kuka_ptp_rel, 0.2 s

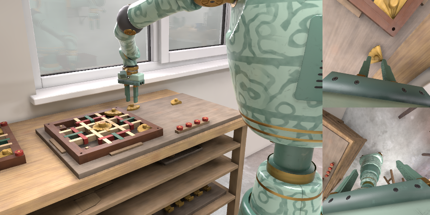R joints 98 47 -93 130 -122 108 -131, 346 -167 304, 0 0 -100, 0 -100 0, 110. L joints 69 52 -95 49 115 -71 -10, 490 510 62, 0 0 -100, 45 89 0, 30. Torso joints 406. Base. Camera -698 349 438, 94 2 -33, 2 -100 -1

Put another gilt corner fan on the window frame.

R: PTP_REL {A1 0.00, A2 0.06, A3 0.01, A4 0.07, A5 0.00, A6 0.00, A7 0.02}
L: PTP_REL {A1 -1.30, A2 -1.45, A3 0.41, A4 -2.46, A5 0.07, A6 1.05, A7 -0.99}
